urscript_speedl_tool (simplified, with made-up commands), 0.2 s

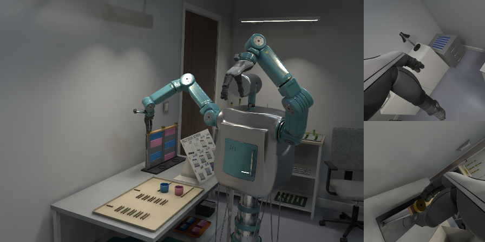R -206 468 2097, 1 100 0, 5 0 100, 43, tips 15 18 124, 21 76 125, 4 75 125. L 202 125 1238, 0 100 0, 70 0 71, 96, tips 15 12 123, 21 -106 124, 4 -106 125. Base. Camera 750, 1 18 98, 100 -4 0

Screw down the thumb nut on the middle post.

right: speedl(in_tool([0.000, 0.000, -0.038, 0.00, 0.00, 0.00]), a=5)
right: rq_move(141)
right: set_thumb([0.000, 0.000, 0.000])
right: set_index([0.000, 0.000, 0.000])
right: set_middle([0.000, 0.000, 0.000])
left: speedl(in_tool([0.000, 0.000, 0.000, 0.00, 0.00, 0.00]), a=5)
left: rq_move(0)
left: set_thumb([0.000, 0.000, 0.000])
left: set_index([0.000, 0.000, 0.000])
left: set_middle([0.000, 0.000, 0.000])
set_base([0.000, 0.000, 0.00])
